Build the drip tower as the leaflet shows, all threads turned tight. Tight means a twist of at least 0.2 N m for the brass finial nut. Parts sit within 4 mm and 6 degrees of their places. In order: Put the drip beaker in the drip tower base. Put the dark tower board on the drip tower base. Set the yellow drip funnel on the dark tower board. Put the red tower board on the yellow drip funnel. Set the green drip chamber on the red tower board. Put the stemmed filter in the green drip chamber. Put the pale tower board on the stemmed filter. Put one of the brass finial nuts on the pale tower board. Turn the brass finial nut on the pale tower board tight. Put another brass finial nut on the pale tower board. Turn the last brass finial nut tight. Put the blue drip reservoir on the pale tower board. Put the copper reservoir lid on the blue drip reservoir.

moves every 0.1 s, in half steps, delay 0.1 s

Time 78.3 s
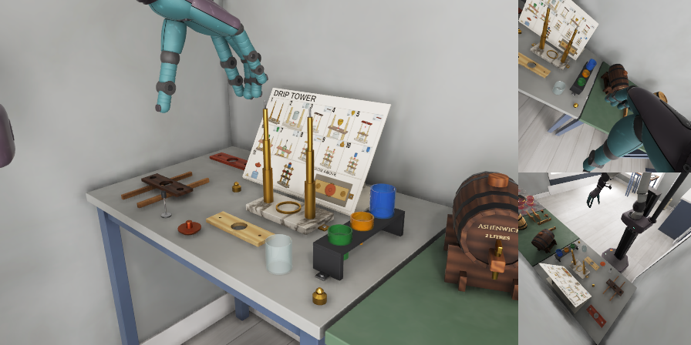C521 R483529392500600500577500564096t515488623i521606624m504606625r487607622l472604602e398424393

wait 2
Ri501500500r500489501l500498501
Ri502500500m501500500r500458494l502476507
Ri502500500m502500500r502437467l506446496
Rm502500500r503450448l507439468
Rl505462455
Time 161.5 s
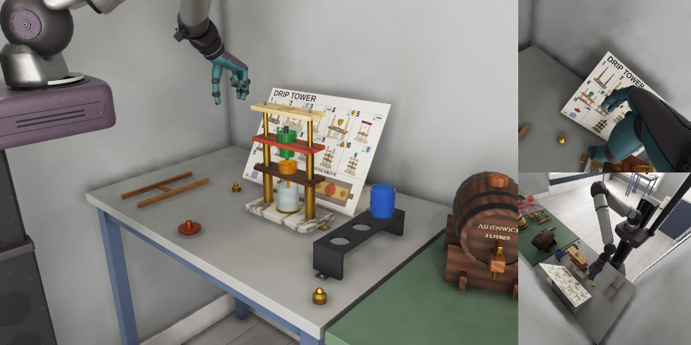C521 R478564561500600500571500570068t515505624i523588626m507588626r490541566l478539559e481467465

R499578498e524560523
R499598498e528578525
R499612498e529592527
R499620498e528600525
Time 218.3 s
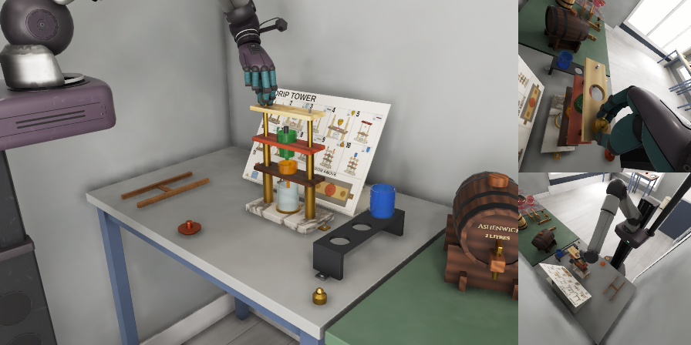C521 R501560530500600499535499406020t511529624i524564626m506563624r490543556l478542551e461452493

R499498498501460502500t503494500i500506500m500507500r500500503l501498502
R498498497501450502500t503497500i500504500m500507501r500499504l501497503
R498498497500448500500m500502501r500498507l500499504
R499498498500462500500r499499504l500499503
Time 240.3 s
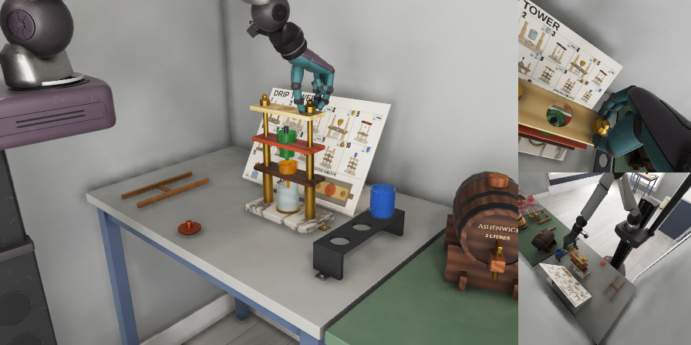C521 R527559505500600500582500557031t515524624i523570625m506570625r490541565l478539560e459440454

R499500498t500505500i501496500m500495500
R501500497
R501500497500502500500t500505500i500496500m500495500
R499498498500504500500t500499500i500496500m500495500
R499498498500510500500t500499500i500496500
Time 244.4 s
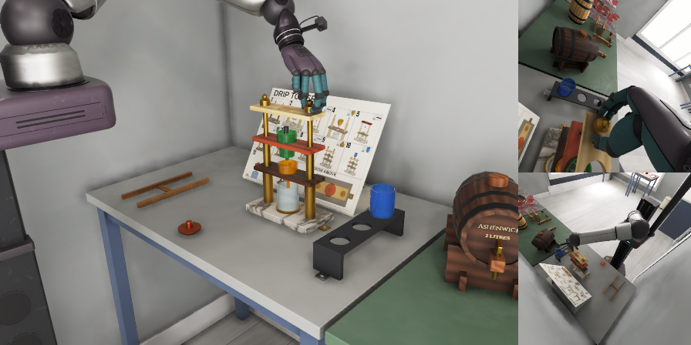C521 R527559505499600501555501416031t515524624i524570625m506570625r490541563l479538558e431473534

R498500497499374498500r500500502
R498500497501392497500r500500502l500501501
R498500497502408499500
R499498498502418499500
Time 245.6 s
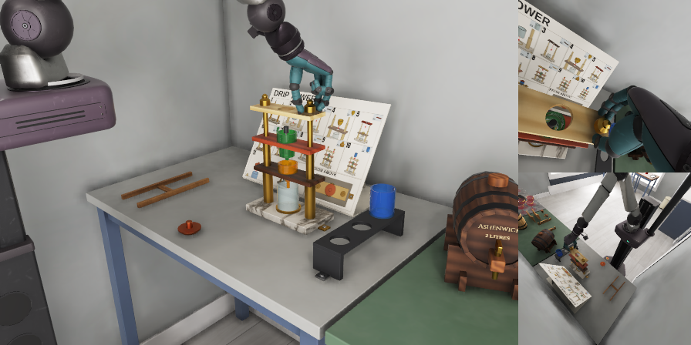C521 R527560505500600499585501553031t515524624i524570626m506570625r490541566l478539559e456438463

Ri500499499
hold
hold
hold
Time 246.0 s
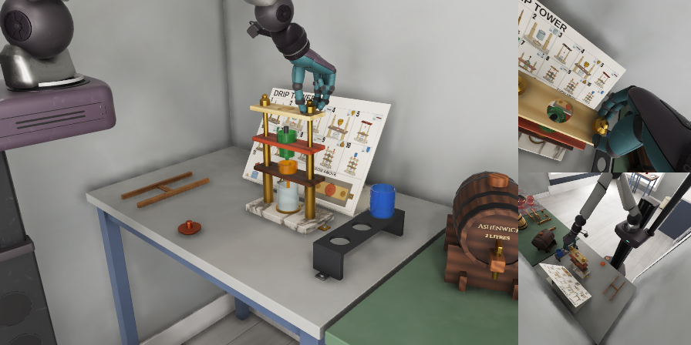C521 R527559505500600500578500563031t515524624i524569625m506570625r490541566l478539559e460442449

hold
R496500498t500503500i500498500m500497500
Rt500505500i500496500m500495500
R496498498500502500500
R496498498500506500500t500504500i500496500m500495500
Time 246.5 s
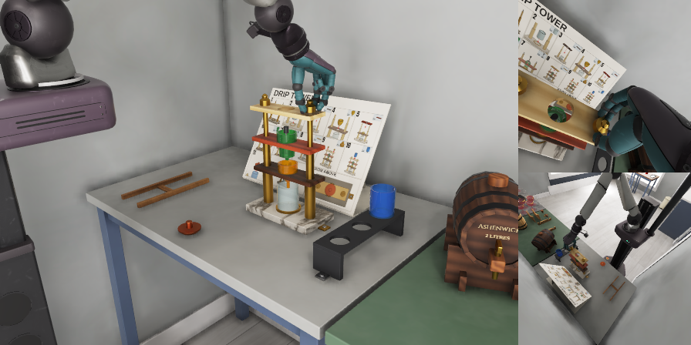C521 R527559505500600500578500563025t515527624i524567625m506566625r490541566l478539559e460442449

R497498499500510500500t500499500i500496500m500496500
R497500499500518500500t500501500i500501500m501500500
R497502499500532500500t501514496i499495498m500494497r500500499l501500499
R497500499500548500500t503528490i498488496m499488494r500500497l501500497
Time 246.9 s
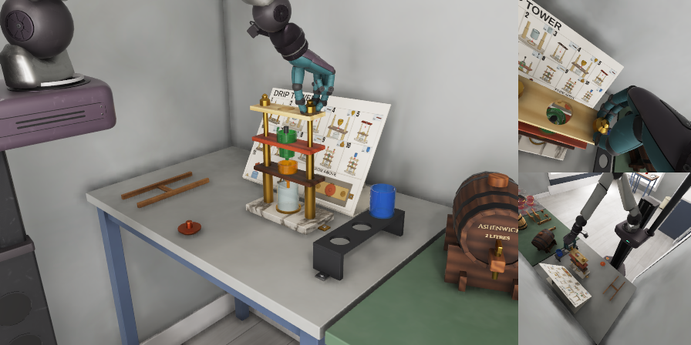C521 R527559505500600500582500557022t515527624i524565625m506564625r490541566l478539559e459441452

R497498499499558498500t504535484i498482493m499482491
R497496499499562498500i498483494m499483492r500500497
R500496500499562498500i497483494m499482492r500500497l500500498
R500496500500562500500t505533485l500500498
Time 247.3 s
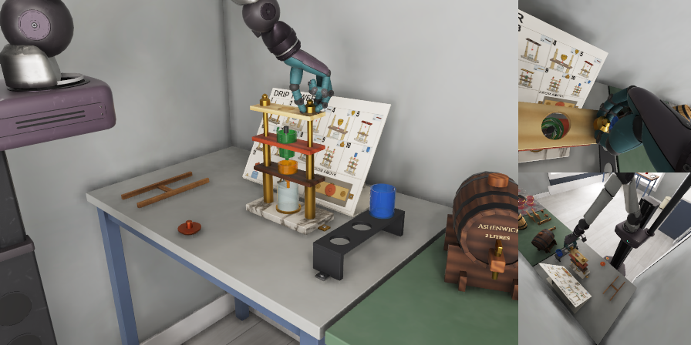C521 R527560505499600500596501527017t514531623i525564624m506563624r491541562l479539556e452437475

R500496500500566500500m500483492r499500497l500501498
R499496498499576498500t504531487m501484493r499500497l500501498e420560673
R501496497497586499500t503529488i498485495m501486494l500501498
R501496497497598499500t503528489r500501498l500501498
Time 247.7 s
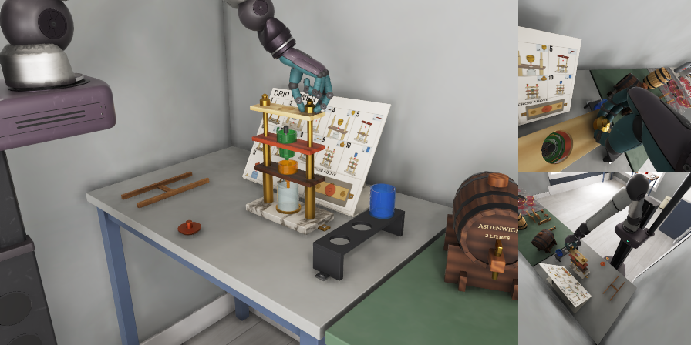C521 R527560505499600501599501486018t515531624i523564625m506563625r490540559l479540553e440442502

R502496499497612499500t502526490i498486496m499487495r500501498l500501498
R502494499499626498500t502525491i498487496
R502494499499636498500t502524491i498488496m499488495r500501499
R501496497499640498500t503523492i498489496m500489495
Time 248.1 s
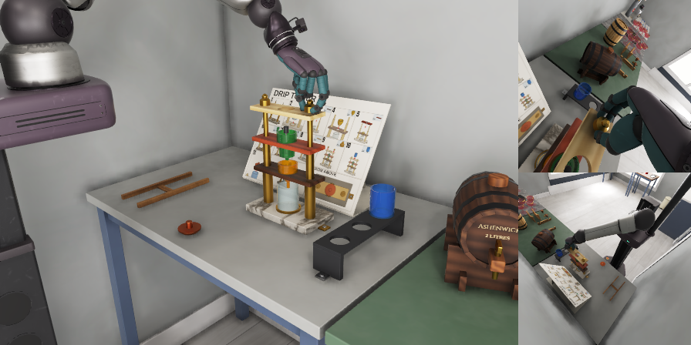C521 R527560505499600501568501427018t514530624i524564625m506563625r490541557l478542551e429462529

R501496497498640501500t503521493i498490497r500502499
R500496496498630501500
R500496496498610501500
R500496496501580502500
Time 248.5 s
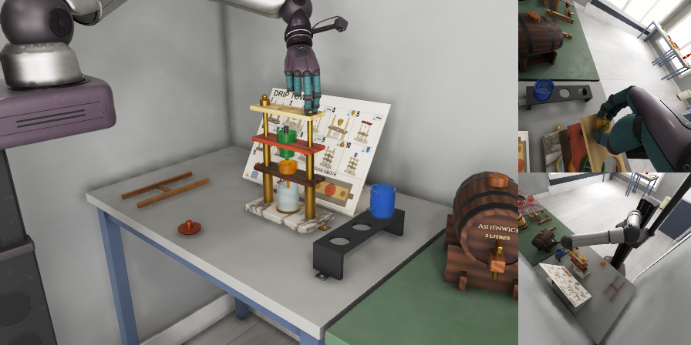C521 R527560505501600500495500400018t515531624i524564625m506564625r490543556l478542551e438481534

R500496496501546502500
Rt503522492i498488496
hold
hold
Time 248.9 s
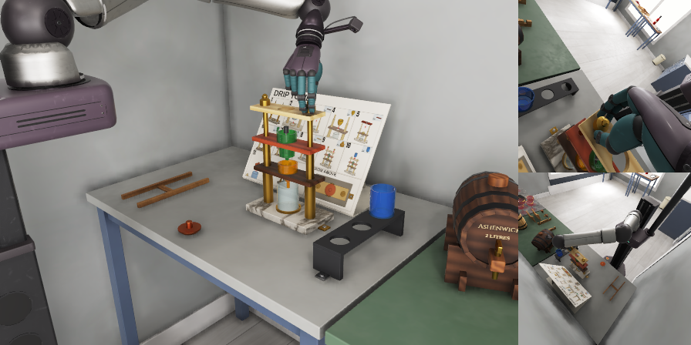C521 R527560505500600499468499405018t515530624i523564625m506563625r490543556l478542551e447486531

Rt502524491i498487495m500488494
hold
R500494496
R500492496t502526490i498487496m499487495
Rt503527489i498486495m499487494
hold
Rt503526490
hold
Rt502525491i498487496
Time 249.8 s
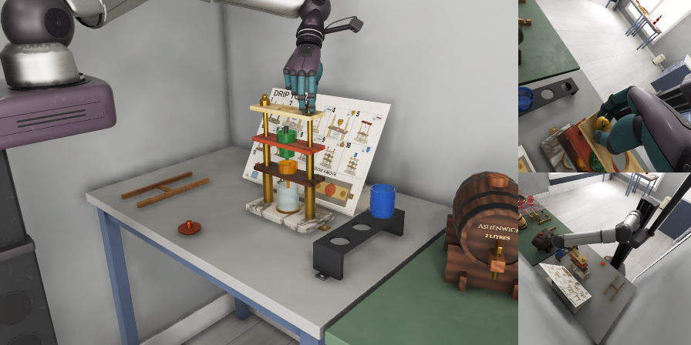C521 R527560505500600500468500405018t515530624i523564625m506563625r490543556l478542551e447485531

R500494496t501516495i499492498m500492497
R500494496500496500500t500503500i500499500m500499500
R500494496500492500500t500498500i500502500m500502500
R500496496500490500500t500497500i500504500m500504500
R500498496500480500500t500495499i500506500m500506500r500499501l500499501
R499500498500456500500i500504500m500505500r500499502l500499504
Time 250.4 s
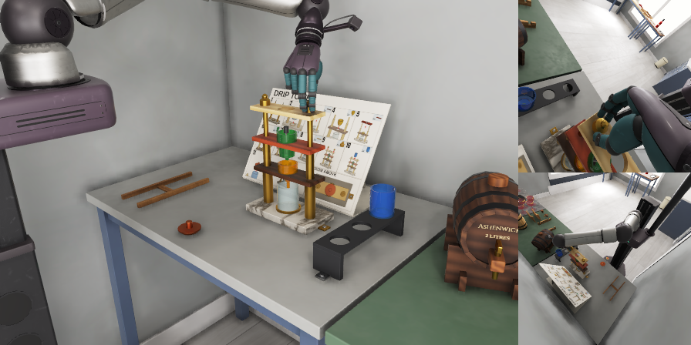C521 R527559505500600500472500404025t515526625i524567625m506566625r490543556l478542551e447485531

R499500498500426500500r500498506l500499503
R497500499502396499500t501500500r500499504l501499505
R496498498500376500500r500499506l501499504
R496498498500364500500r500499505l501499504
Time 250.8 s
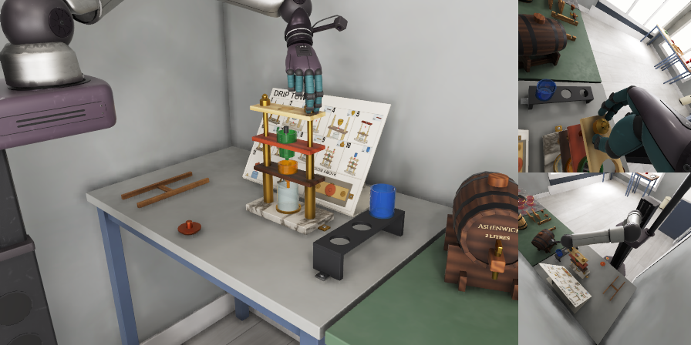C521 R527559505500600500517501401031t515523624i524570625m506570625r490541561l478540556e438480534

R498500497499360498500r500499503
R500502496500360500500r500500502
R498502497499368498500l500500501
R499500498501388497500
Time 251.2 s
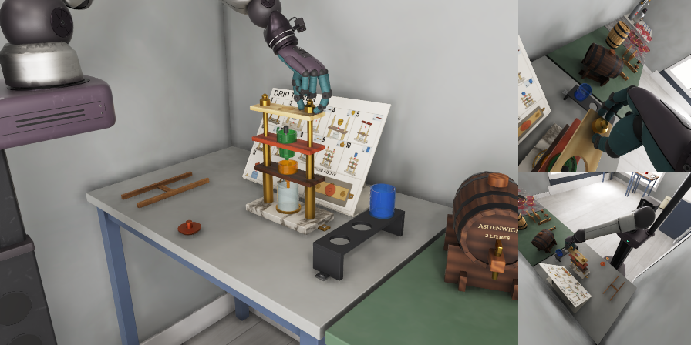C521 R527559504499600500584501445031t515524624i524570625m506570625r490540565l479539559e429461528

R497498499501408497500
R498496501502420499500
R500496500502426499500
R500496500502432499500
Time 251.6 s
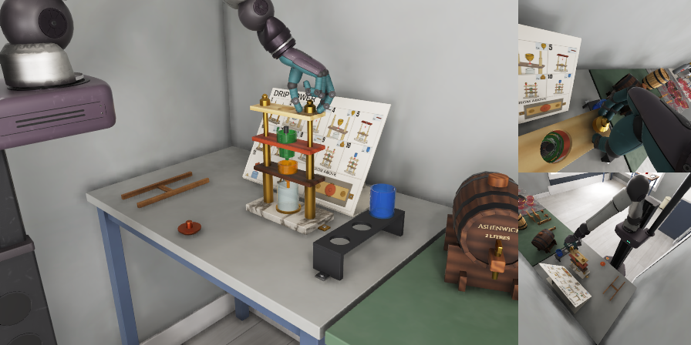C521 R527560504499600499600501498031t515524624i523570625m506570625r490540566l478539560e440442504

R499496498502436499500
R500496500503438501500
R499496498503436501500
R501496497503434501500
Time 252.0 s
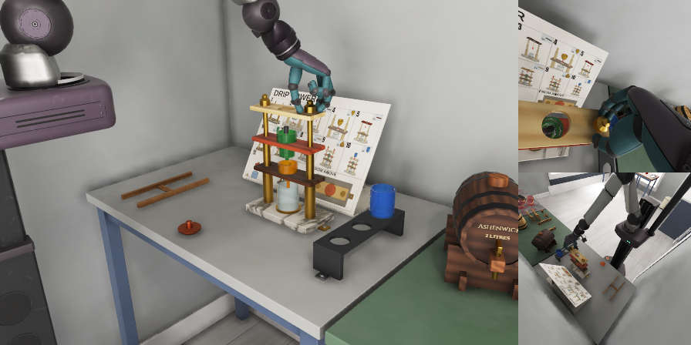C521 R527560505500600499593501536031t515524624i523570625m506570625r490540566l478539560e452437477

R501496497503432501500
R502494499503444501500e541550351
R501494497504466500500
hold
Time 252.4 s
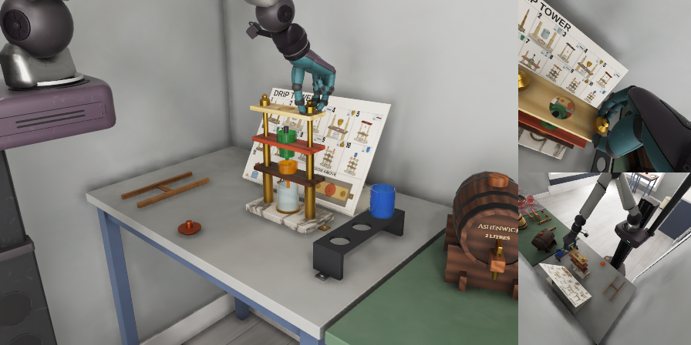C521 R527559504500600499574501568031t515524624i523570625m506570625r490540566l478539560e461443447

R498498501
R498498501500500500500
hold
hold
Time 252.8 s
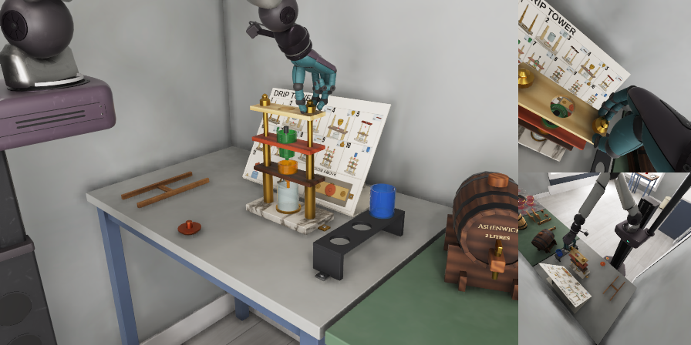C521 R527559505500600500571500570031t515524624i523570625m506570625r490540566l478539560e462445442

hold
hold
R497500499
R496502500
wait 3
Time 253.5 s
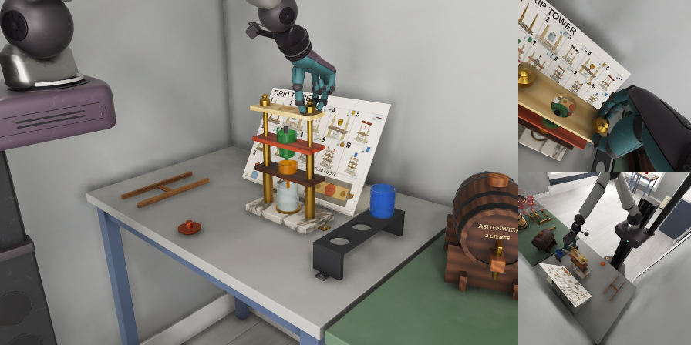C521 R527559505500600500572500570031t515524624i523570625m506570625r490540566l478539560e462445442

R498498501t500504500i500496500m500495500
hold
R501498502500502500500i500496500m500495500
R500498500500506500500t499503500i500496500m500495500
R498498501500510500500t499499500i500496500
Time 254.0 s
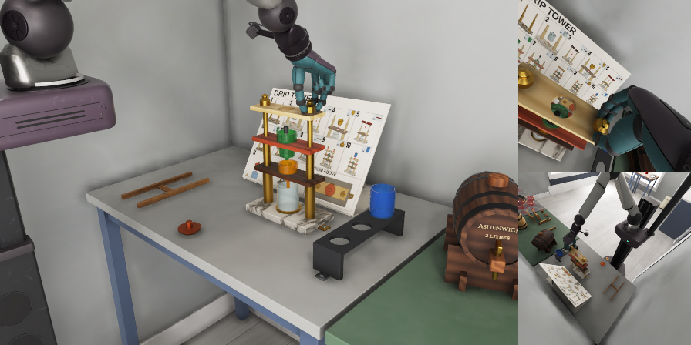C521 R527559505500600500572500569023t516527624i523565625m506565625r490540566l478539560e462445443

R497498499500518500500t500505499i500499500m500498499
R497500499500534500500t502520494i499493498m500492496r500500498l500500498
R497500499500552500500t504533487i498487495m500486493r500500497l501500497
R497498499499562498500t504535485i498484494m499484492
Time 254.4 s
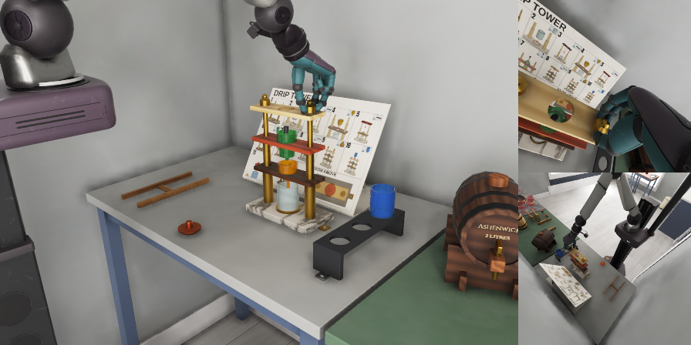C521 R527560505499600500581500559019t515529624i524563625m506563625r490540565l478539559e460442450

R498498501499564498500t504535485i497483494m499482492r500500497l501501497
R498496501499564498500t505534485r500500497
R499496498500564500500m500483492l500500498
R499498498500564500500t505531487i498485495m500485493r500500497l500500498
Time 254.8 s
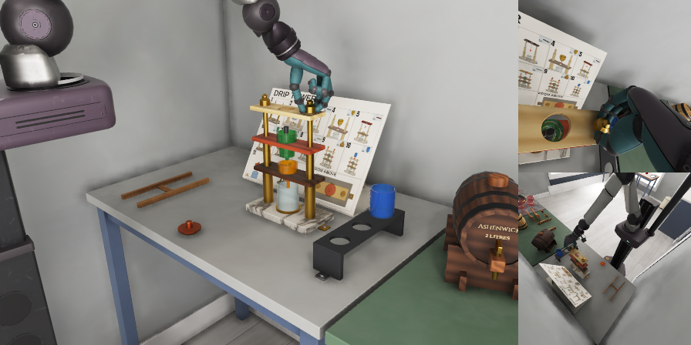C521 R527560505499600500597501525018t515530624i523563625m506562625r490540561l479540555e452437477

R499498498499568498500t504529489i499486495m500486494l500500498
R500496500499572498500t503526490i499487495m500487494r500501497l500501498e420562666
R500496500497574499500t503524492i498488496m500488495l500501498
R500498500497590499500t503522492i498490496m499489495
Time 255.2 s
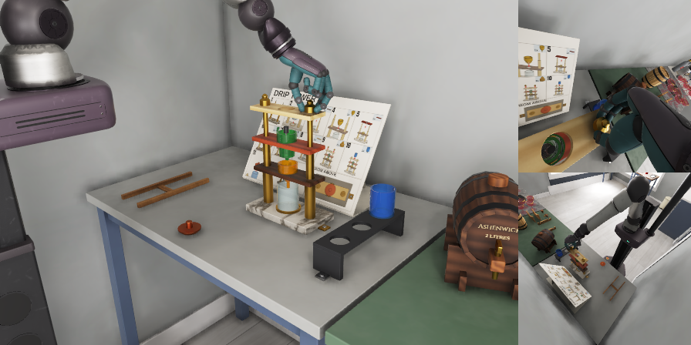C521 R527560505499600501599501485018t515530624i524562625m506562625r490541558l479540553e439443504

R500496500497610499500t503522493i498490497r499501499l500501499e435632648
R498496501499630498500t503521493i498491497m499490496l500501499
R500496500499638498500t503523492i498489496m500489495
R500496500499640498500m500488495r500501499
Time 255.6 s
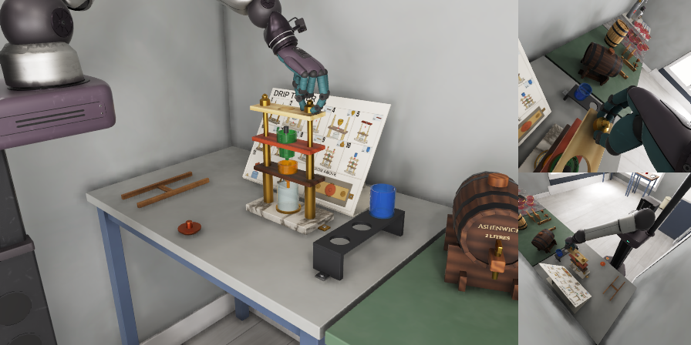C521 R527560505500600501569501428018t515530624i523563625m505563625r490542557l478542551e429462529

R500496500498640501500t503524492i498488496
R500496500498624501500t503524491m500487494r500501499
R499496498499602503500
R499496498501566502500t503522492
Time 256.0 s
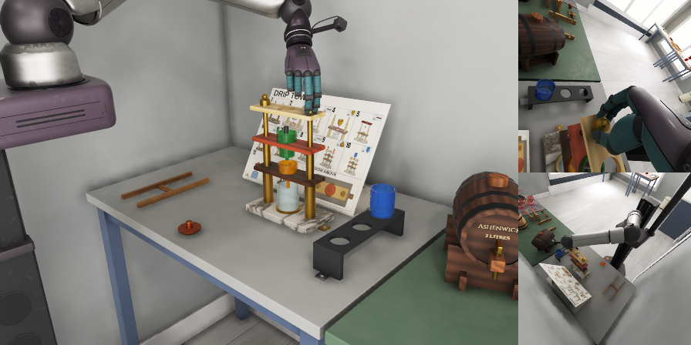C521 R527560505501600500498500400018t515531624i523564625m506563625r490543556l478542551e438481534

R499496498501534502500
hold
hold
R499496498
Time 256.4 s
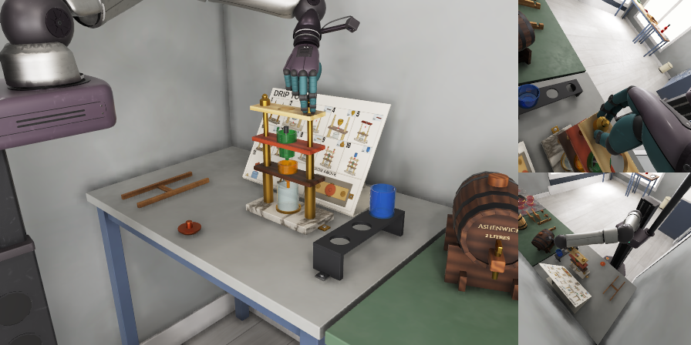C521 R527560505500600500477500403018t515530624i523564625m506563625r490543556l478542551e445485532

Rt503519493i499488496m499488495
R499496498500498500500t501509498i499495499m500494498
R499496498500494500500t500499500i500501500m500501500
R499496498500492500500t500497500i499503500m501503500
R499498498501490502500t500496500i500504500m500504500
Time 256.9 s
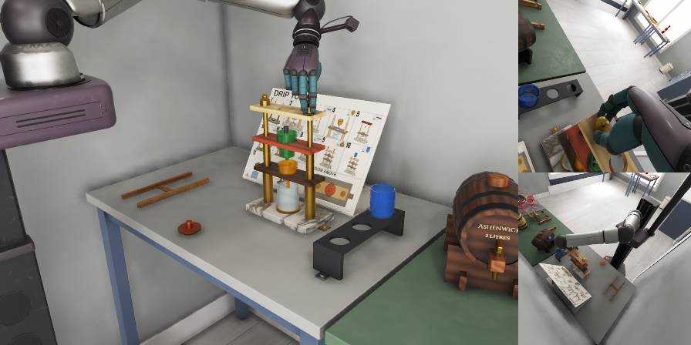C521 R527559505500600500478500402021t516529624i524566626m506565626r490543556l478542551e445485532

R501500497501472502500t500495500i500504499m500505499r500499502l500499501
R500500496500446500500r500498506l501498505
R498500497500412500500i500501500m500502500r500499505l500499504
R498498497500386500500r500499503l501498504
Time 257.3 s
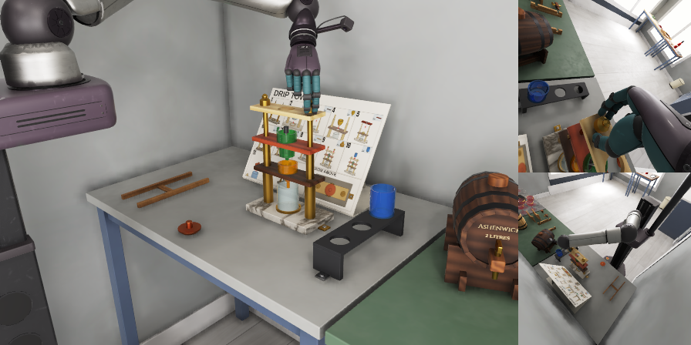C521 R527559505500600500499500400031t515524624i524570625m506570625r490541560l478540554e441482533

R498498497500368500500r500500502l501498503
R498500497499362498500r500500502l501499503
R497500495499360498500r500500502
R497502495500360500500r500500502
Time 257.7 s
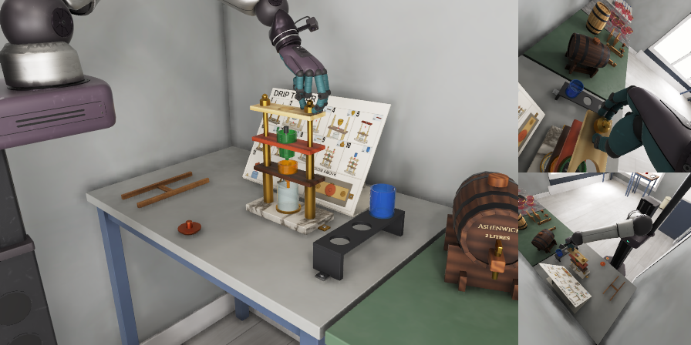C521 R527559505499600501568501427031t515524624i524570625m506570626r490541563l479539558e429468532

R500500496499376498500r500500502l500500501
R499498498501400497500r500500502l500500501
R498498501501420497500l500500501
R498498501502430499500r500499501
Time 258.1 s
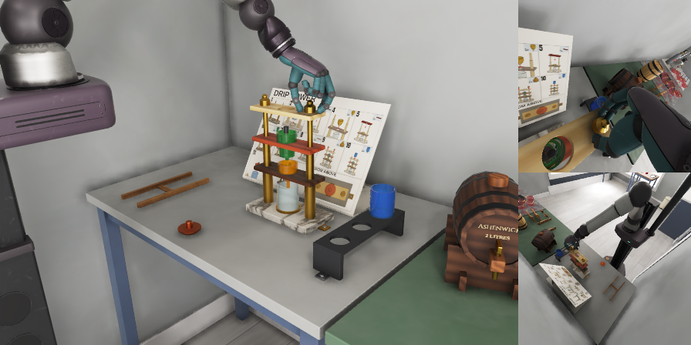C521 R527560505499600499599501488031t515524624i524570625m506570625r490541565l479539559e437446510

R499498498502434499500
R499498498503436501500
R499498498503438501500
R499498498501438502500
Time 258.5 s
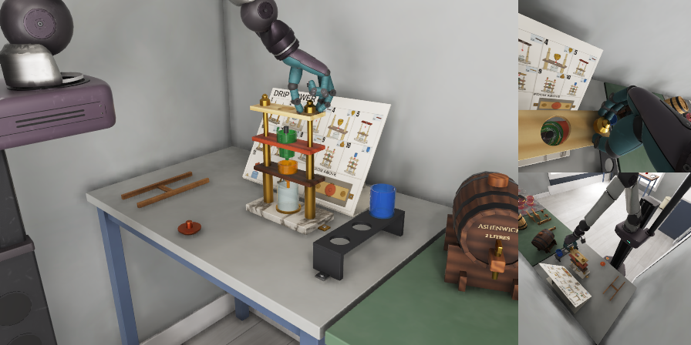C521 R527560505500600499596500528031t515524624i524570625m506570625r490540566l479539559e449437483

R498498501501436502500
R498500501501432502500
R497498499503428501500e553568318
R501496497504444500500
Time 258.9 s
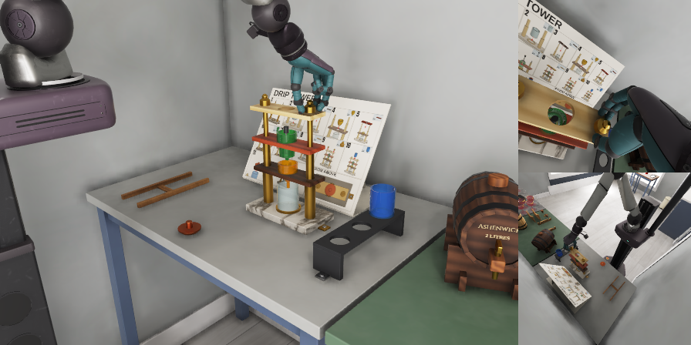C521 R527560505500600499578501562031t515524624i524570625m506570625r490540566l479539559e459440455

R501496497504468500500
hold
hold
R496500500
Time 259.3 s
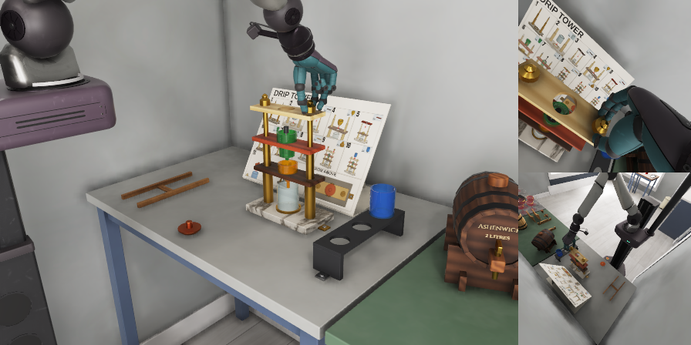C521 R528559505500600500565500576031t515524624i524570625m506570626r490540566l479539559e464448437

hold
hold
Rt500504501i500495500m500494500
R497500499
Rt500504500i500495500m500494500
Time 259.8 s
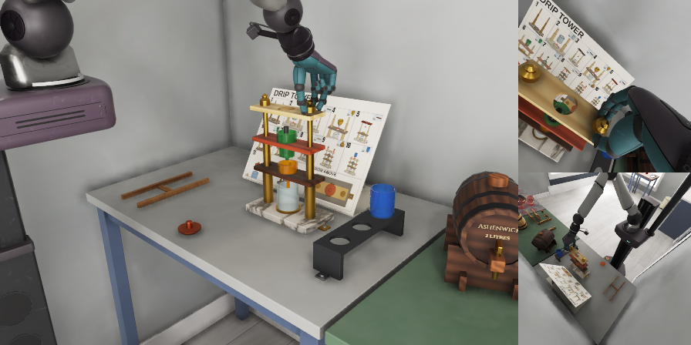C521 R527559505500600500565500576029t515525624i524569625m506569626r490540566l479539559e464448437

Ri500495500m500496500
Rt500509498i499497499m500497498
Rt502523492i498491496m500491495r500500498l500501498
Rt504535485i498485494m499485492r500500497l501500497
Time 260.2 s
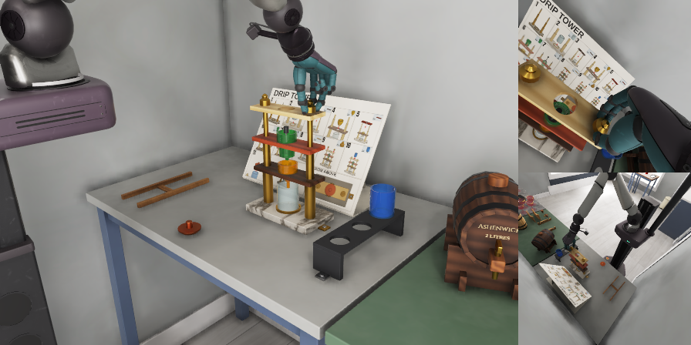C521 R527560505500600500565500576020t515528624i523563625m506563625r490540566l479539559e464448437

R497498499t504535485i498484494m499484493r500500497l501501497
Rt504535485i498483494r500500497l501501497
R498498501500502500500t504534485m500484493r500500497
R498498501500506500500t503532486i497485495m500485493r500500497l500500498
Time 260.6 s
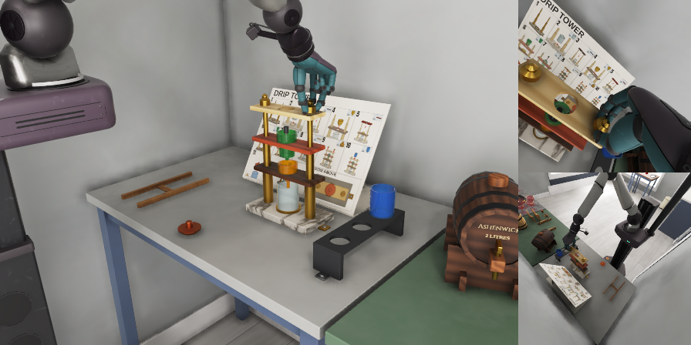C521 R527560505500600500565500576017t515530624i524563625m505562624r490540562l479540555e464449437

R498498501500512500500t503530488i497487495m500487494r500500497l500500498
R498498501500524500500t503527490i498488496m500489495l500500498
R497500499498542501500t503525491i498489497m500490496r500501497l500501498
R496500500498556501500t502523492i498490497l500501498
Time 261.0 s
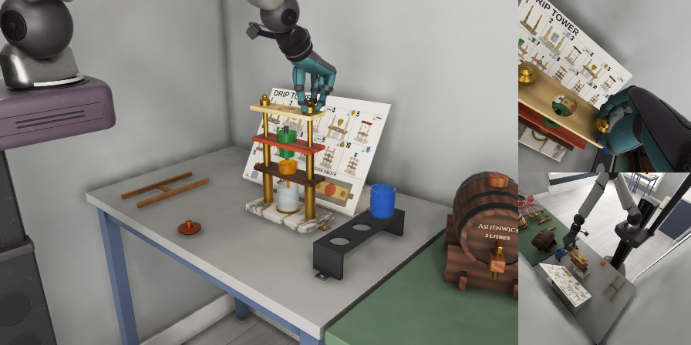C521 R527560505500600500571500570018t515530624i524563625m505562625r490540559l479540553e463446441

R497500499499564498500t502522492m500491496
R497500499499566498500t502521493i499490497r500501499l500501499
R499498498499564498500
R499498498499564498500t503524492i498489496m500489496r499502499
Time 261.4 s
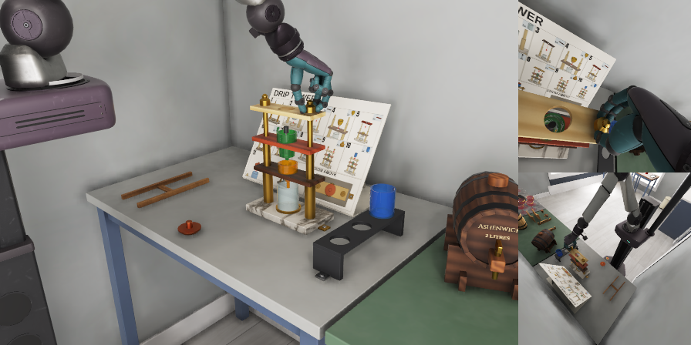C521 R527560505499600500592500540018t514530624i524563625m505563625r490541557l478542551e456438465

R499498498499564498500
R499498498499568498500t504524491
R499498498500568500500
R499498498500570500500e425562651
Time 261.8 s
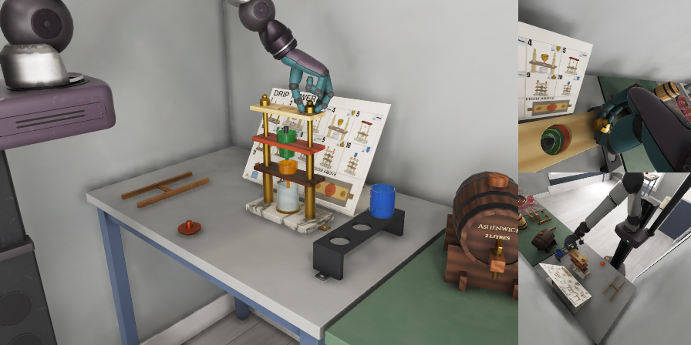C521 R527560505499600500600501503018t515530624i523563625m505563625r490543556l478542551e445439493

R498498497498586501500t504526490i498487496m500488495e422592658
R501498497497610499500
R499496498497630499500e438652650
R500496500496638498500
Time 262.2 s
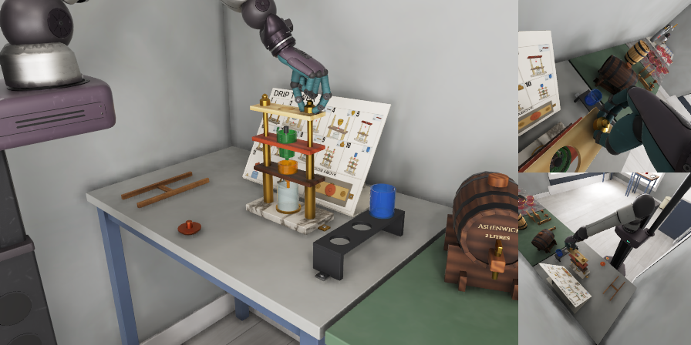C521 R527560505499600501587502451018t516530624i523563625m505562625r490543556l478542551e432453520

R499496498499640498500t502525490
R499496498499640498500t502524491
R499496498500626500500
R499496498498604501500t503523492i499488496m501489495
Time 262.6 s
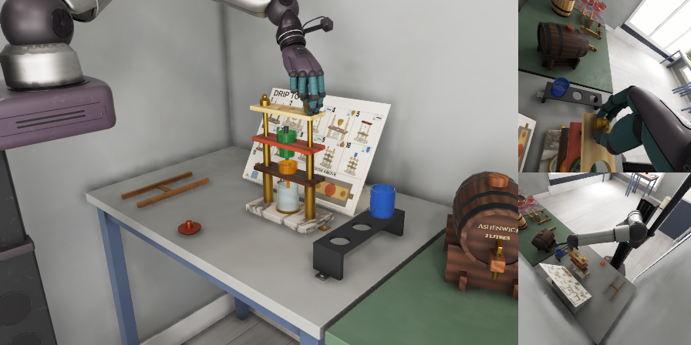C521 R527560505501600501524501403018t515530624i523564625m505563625r490543556l478542551e432476535

R498496497499568503500t503522492
hold
Rt503521493
R499496498500504500500
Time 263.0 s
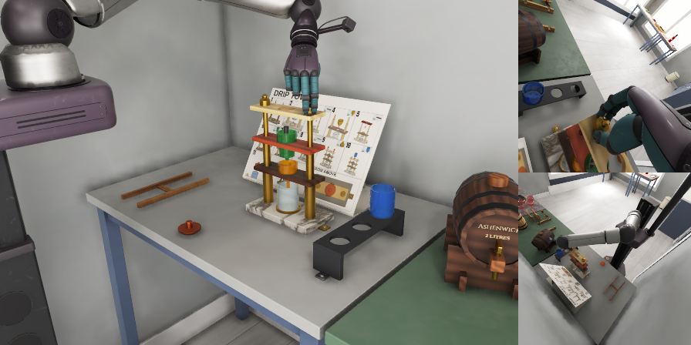C521 R527560505500600500486500401018t515530624i524563625m507564625r490543556l478542551e442484533

Rt503520493i497489496m499489495
Rm499490496
Rt502518494i498490497
R499496498500498500500t501508498i500495499m500496499
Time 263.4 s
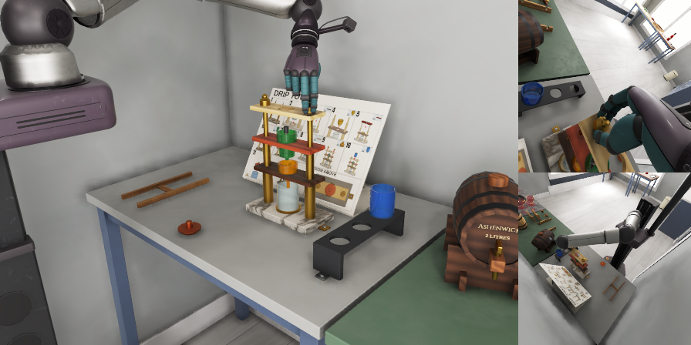C521 R527560505500600500485500401018t515530624i523564625m506564625r490543556l478542551e443484533

R499498498500494500500t500499500i501500500m501500500
R499498498502492499500t500497500i500502500m501503500
R499498498502490499500t500496500i500504500m500504500
R499498498500472500500t500495500i500505500m500505500r500498502l500499501
